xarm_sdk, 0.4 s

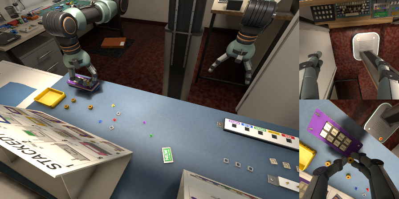R 421 -280 59, 0 0 -100, -64 77 0, 6, tips 0 -12 144, 12 12 146, -12 12 146. L 173 263 62, -1 -1 -100, -13 -99 1, 126, tips 0 75 145, 12 -74 147, -12 -74 147. Base. Camera 757 152 471, -61 -27 -75, -37 93 -3
right.set_servo_cartesian([421.4, -279.6, 59.5, 179.7, 0.1, -140.5])
right.set_gripper_position(42)
right.move_thumb(0.0, -11.7, 144.2)
right.move_index(11.5, 11.6, 146.2)
right.move_middle(-11.5, 11.5, 145.7)
left.set_servo_cartesian([173.0, 263.2, 62.1, 179.6, 0.4, -7.5])
left.set_gripper_position(850)
left.move_thumb(0.0, 75.2, 145.4)
left.move_index(11.5, -74.1, 146.5)
left.move_middle(-11.5, -74.1, 146.5)
base.move(0.0, 0.0, 0.0)

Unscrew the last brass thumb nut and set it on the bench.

right.set_servo_cartesian([438.4, -272.3, 77.4, 179.8, 0.1, -146.8])
right.set_gripper_position(0)
right.move_thumb(0.0, 0.5, 138.5)
right.move_index(11.5, 1.2, 142.1)
right.move_middle(-11.5, 2.5, 141.9)
left.set_servo_cartesian([173.1, 263.3, 62.1, 179.6, 0.4, -7.5])
base.move(-0.1, 0.0, 0.0)
